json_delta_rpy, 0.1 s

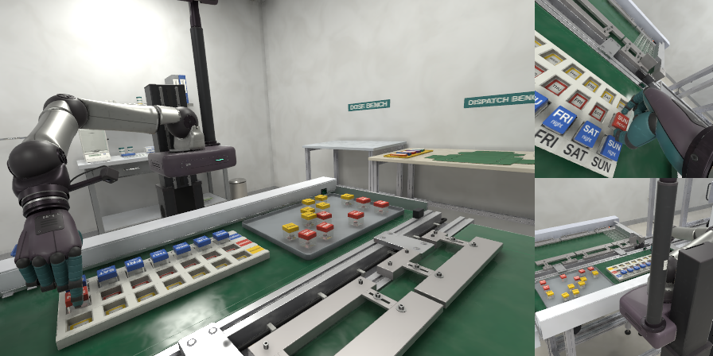R 562 -383 40, 0 0 -100, 100 1 0, 20, tips 14 23 124, 15 71 125, 6 45 62, -10 43 56, -22 42 51. Base. Camera 1067 -345 286, -80 56 -21, 59 81 -8

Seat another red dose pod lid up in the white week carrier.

{"arm": {"position": {"x": 0.3, "y": -0.1, "z": 2.5}, "grip": 0.24, "thumb": {"thumb_x": 0.0, "thumb_y": -1.4, "thumb_z": -0.1}}}
